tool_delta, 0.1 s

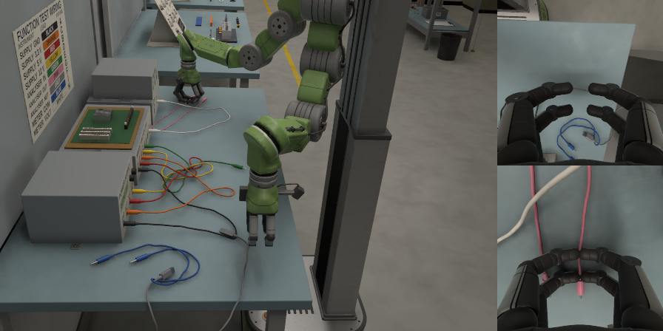R -208 785 1902, 0 100 0, -94 0 34, 0, tips 19 -7 129, 18 6 130, -18 7 128, -18 -8 128. L 56 695 904, 0 100 0, 6 0 -100, 20, tips 18 18 130, 18 -18 131, -18 -18 130, -18 18 131. Base. Camera 781, 2 49 87, 100 -5 0

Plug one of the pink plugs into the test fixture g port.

R500500498500500500500t500516489i500476482m500479486r500521486 L500500500500500500501t500500500i500500500m500500500r500500500 B500500500
